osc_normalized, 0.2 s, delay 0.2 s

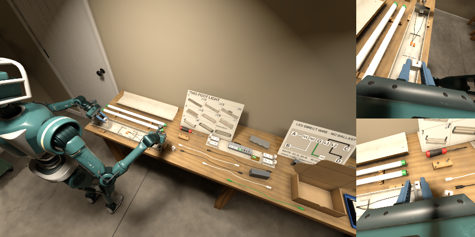R 412 -557 119, 75 -1 -66, -1 -100 1, 25. L 368 -105 128, 3 -75 -66, -100 -4 1, 25. Base. Camera -159 -888 1050, 61 23 -76, 37 -93 1

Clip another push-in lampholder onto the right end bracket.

[0.000, 0.000, 0.000, 0.000, 0.000, 0.000, 0.54, 0.008, 0.264, -0.012, -0.001, 0.000, -0.010, 1.00, 0.000, 0.000, 0.000]
